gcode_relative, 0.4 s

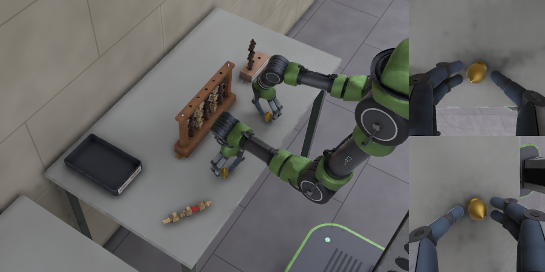R 519 -151 30, -26 3 -96, -96 13 26, 40, tips 0 -29 146, 12 28 147, -12 28 147. L 514 150 31, 11 25 -96, -40 -88 -27, 40, tips 0 29 145, 12 -28 146, -12 -28 146. Base. Camera 9 1022 1481, 35 -52 -78, -83 -56 0

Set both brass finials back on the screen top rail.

T1 G91 G1 X0.0 Y0.0 Z0.0 A0.0 B0.0 C0.0 S6.6
T1 M100 (thumb) 0.0 7.8 0.0
T1 M100 (index) 0.0 -7.3 0.0
T1 M100 (middle) 0.0 -7.6 0.0
T2 G91 G1 X0.0 Y-0.6 Z-0.8 A0.0 B0.0 C0.0 S11.2
T2 M100 (thumb) 0.0 -17.1 -4.9
T2 M100 (index) 0.0 14.0 -3.7
T2 M100 (middle) 0.0 14.2 -3.8
